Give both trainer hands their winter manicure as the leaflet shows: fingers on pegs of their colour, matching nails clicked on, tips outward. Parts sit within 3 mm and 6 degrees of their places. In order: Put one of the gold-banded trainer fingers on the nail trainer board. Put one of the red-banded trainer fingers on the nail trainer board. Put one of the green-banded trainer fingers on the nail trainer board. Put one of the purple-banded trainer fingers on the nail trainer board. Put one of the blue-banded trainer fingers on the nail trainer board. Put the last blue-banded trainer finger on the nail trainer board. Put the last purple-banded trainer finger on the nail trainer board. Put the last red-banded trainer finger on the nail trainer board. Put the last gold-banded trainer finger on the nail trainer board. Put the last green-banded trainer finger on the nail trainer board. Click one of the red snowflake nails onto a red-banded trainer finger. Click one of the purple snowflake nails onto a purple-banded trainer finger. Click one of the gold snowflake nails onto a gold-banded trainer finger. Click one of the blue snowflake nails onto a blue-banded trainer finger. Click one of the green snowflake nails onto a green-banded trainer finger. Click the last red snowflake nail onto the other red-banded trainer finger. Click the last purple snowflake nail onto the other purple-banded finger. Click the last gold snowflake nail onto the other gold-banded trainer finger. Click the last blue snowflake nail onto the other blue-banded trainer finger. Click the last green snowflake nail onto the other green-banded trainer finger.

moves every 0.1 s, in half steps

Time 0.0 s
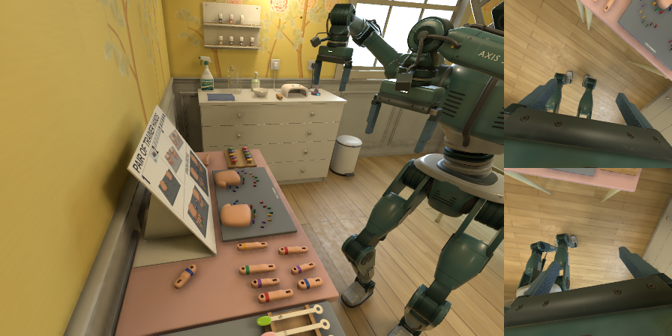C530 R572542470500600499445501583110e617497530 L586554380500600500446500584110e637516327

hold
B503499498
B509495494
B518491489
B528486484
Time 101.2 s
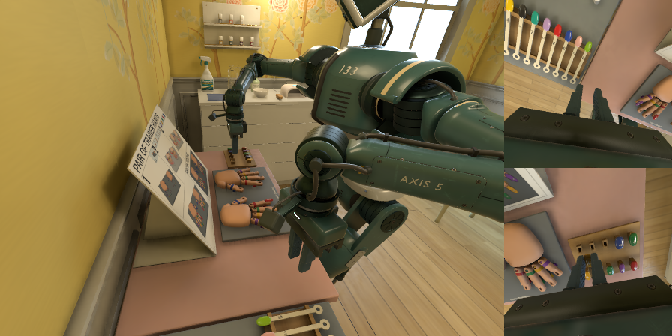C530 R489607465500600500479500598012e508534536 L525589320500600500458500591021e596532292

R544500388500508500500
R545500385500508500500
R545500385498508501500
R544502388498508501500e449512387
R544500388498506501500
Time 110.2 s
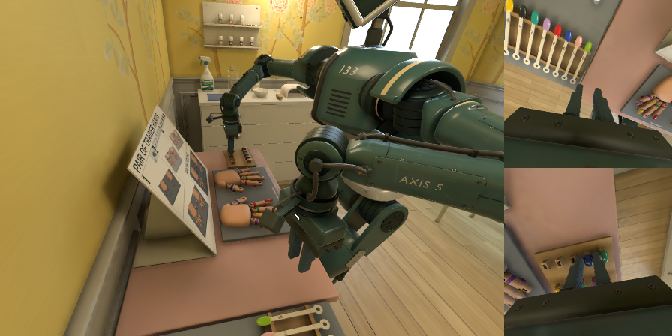C530 R483615481500600500478500598019e518535544 L525590320500600500458500591021e596532292

R500500500500500500481
hold
hold
hold
hold
hold
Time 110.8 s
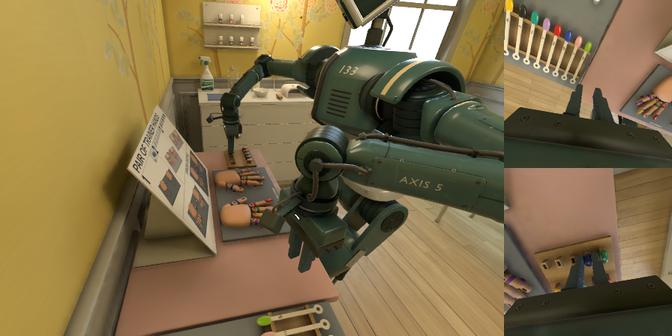C530 R483615481500600500478500598016e518535544 L525590320500600500458500591021e596532292

R500490500
R500476496
R502464481500496500500
R506462460500492500500
R513476426500486500500e452494462
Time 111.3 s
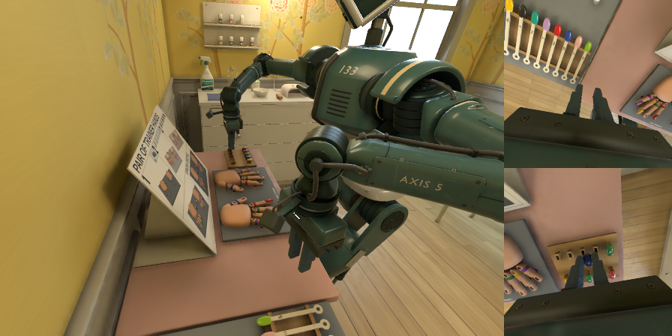C530 R484608475500600500474500597016e516533543 L525589320500600500458500591021e596532292

R518492400500480500500e429500436
R520498385500476500500e422504419
R521500383500476500500e424504409
R520500385499478498500
R520500385497478499500
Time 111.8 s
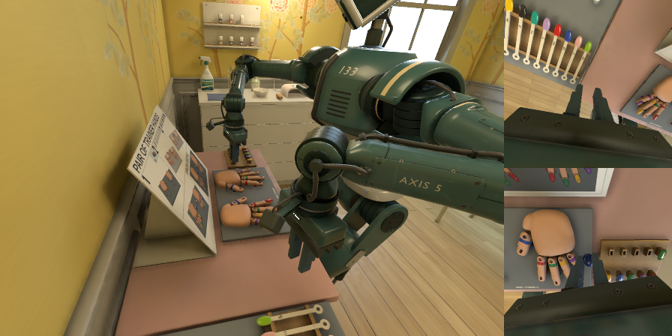C530 R490608445501600501454500589016e496534521 L525590320500600500458500591021e596532292

R520500385498478501500
R520500385498478501500
R520500385500476500500e468504385
R520500385500476500500e478504383
R521500387498478501500e488506387
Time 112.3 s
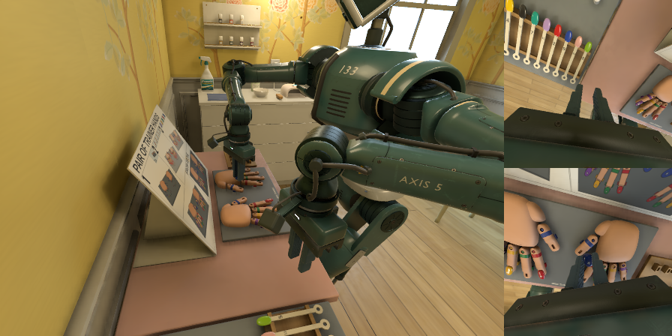C530 R496608414500600501436500577016e486537490 L525590320500600500458500591021e596532292

R521502396498480501500e498510398
R515502421498484501500e503506420
R509504448498490501500
R504504476
R501500493499498498500
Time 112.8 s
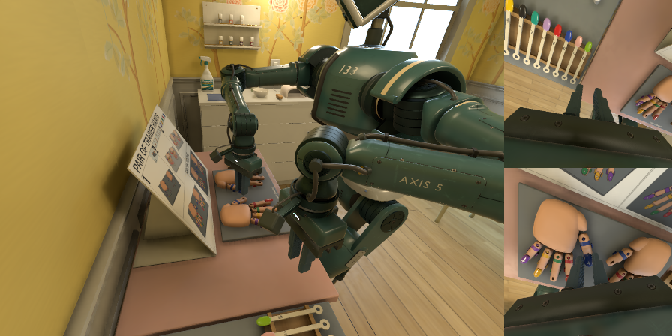C530 R499608398500600500429500570016e486538472 L525590320500600500458500591021e596532292

hold
R499500503500500500500
hold
R501502502
R506512504
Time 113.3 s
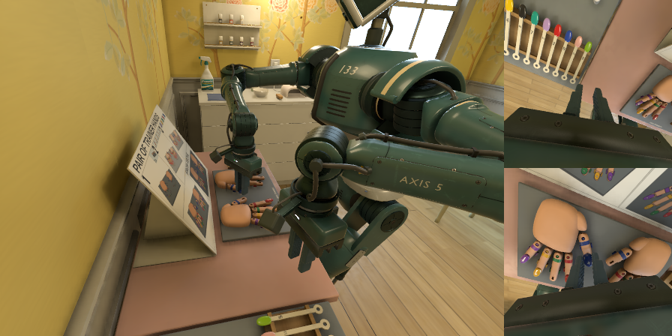C530 R499608399500600500428500570016e486538472 L525590320500600500458500591021e596532292

R512520508500498500500
R510522507
R502520504
R499520503
R500518500
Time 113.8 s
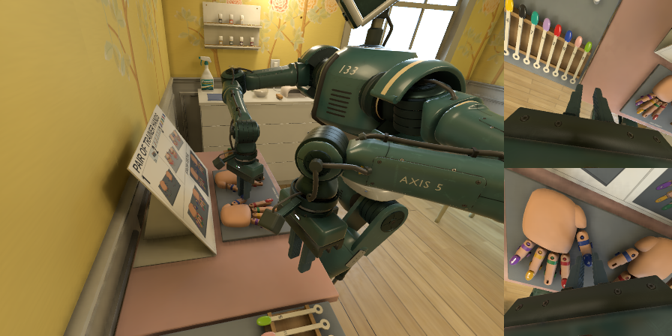C530 R501614400500600500428500569016e486541472 L525590320500600500458500591021e596532292

R500516500
R500516500
R500514500
R500512500500500500500
R500502500
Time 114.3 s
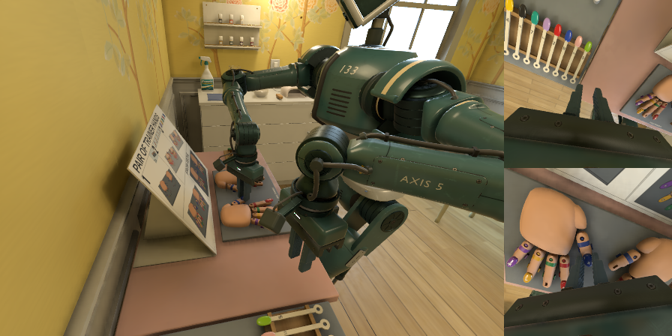C530 R501615400500600500428500569016e487542472 L526590320500600500458500591021e596532292

R500492500
R500490500
hold
hold
hold
R500506500
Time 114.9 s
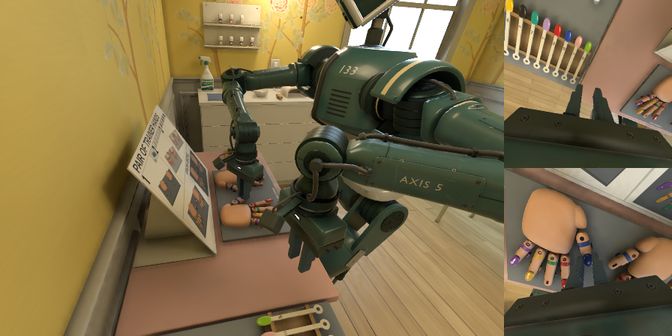C530 R501614400500600500428500569016e486542472 L525590320500600500458500591021e596532292

R500512500
R500510500
R500504500500500500510
R500504500500500500508
hold
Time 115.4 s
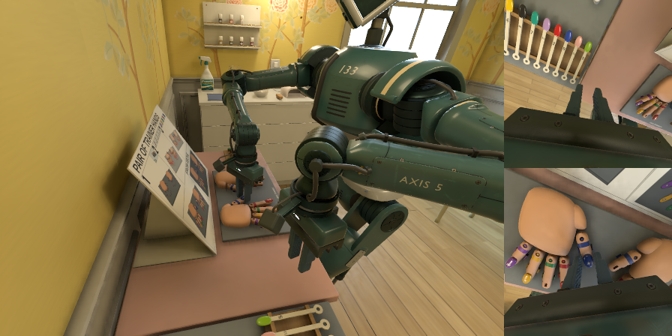C530 R501616400500600500428500569024e487543472 L525590320500600500458500591021e596532292

hold
R500496500
R500478500
R499460507500502500500
R491460544500508500500e493472547
R483472583500516500497e494472584
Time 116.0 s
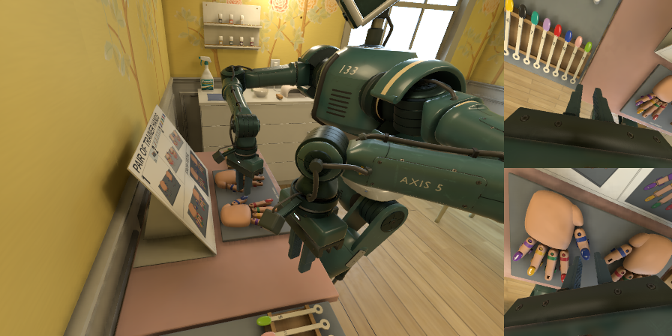C530 R500609403500600500429500571024e486539477 L525590320500600500458500591021e596532292

R478484607500520500500e501480609
R477494614502522499500e511488611
R476500616502522499500e522490615
R474502617502522499500e532490619
R475502619500522500500e544492616
